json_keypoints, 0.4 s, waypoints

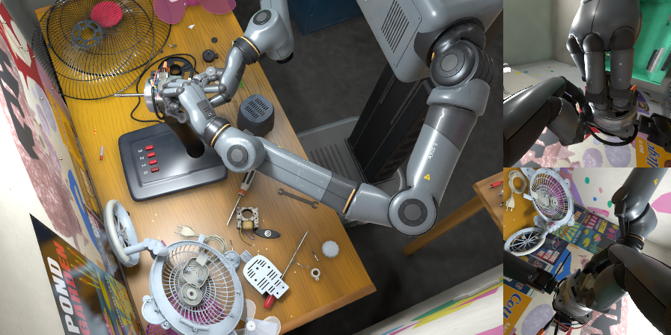R 578 8 407, 94 -20 -28, 21 98 -1, 29, tips 16 24 123, 26 70 125, 6 70 126, -14 43 57. L 643 26 441, 70 -53 -47, 8 72 -69, 0, tips 13 -44 105, 24 -47 107, 6 -44 72, -13 -40 64. Base. Camera 675 587 1384, -16 -35 -93, -94 33 4
{"right": {"points": [465.0, 32.6, 440.9, 572.6, -15.7, 407.7, 582.8, 32.5, 407.2], "thumb": [15.6, 24.1, 123.2], "index": [25.6, 70.0, 125.3], "middle": [5.6, 69.7, 125.7], "ring": [-13.6, 43.0, 56.5]}, "left": {"points": [558.9, 89.9, 496.8, 644.3, 33.0, 433.6, 642.6, 18.7, 447.4], "thumb": [13.2, -44.4, 104.7], "index": [24.0, -46.9, 106.6], "middle": [5.6, -43.9, 71.9], "ring": [-13.2, -40.5, 63.8]}, "base": [0.0, 0.0, 0.000]}

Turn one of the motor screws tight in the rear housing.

{"right": {"points": [463.3, 32.7, 441.7, 572.3, -8.5, 408.5, 579.5, 25.2, 408.1], "thumb": [26.0, 80.2, 89.2], "index": [22.8, 36.6, 111.7], "middle": [5.6, 36.8, 108.7], "ring": [-13.5, 43.1, 56.5]}, "left": {"points": [558.4, 83.3, 499.3, 644.7, 29.4, 434.9, 642.5, 14.3, 447.8], "thumb": [15.3, -41.9, 105.1], "index": [23.9, -49.7, 107.5], "middle": [5.6, -43.9, 68.9], "ring": [-13.2, -40.5, 60.8]}}
